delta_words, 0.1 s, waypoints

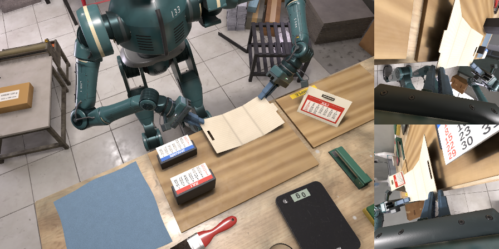R 7 867 535, 81 57 -12, -58 77 -27, 8. L 253 868 647, -60 68 -41, -62 -73 -30, 8. Base. Camera 908, -4 85 52, 100 5 0

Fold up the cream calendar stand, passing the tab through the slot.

R right 10 up 20 ccw 1 tipleft 1 close 2 L left 5 up 25 near 5 ccw 2 close 4 B500500500
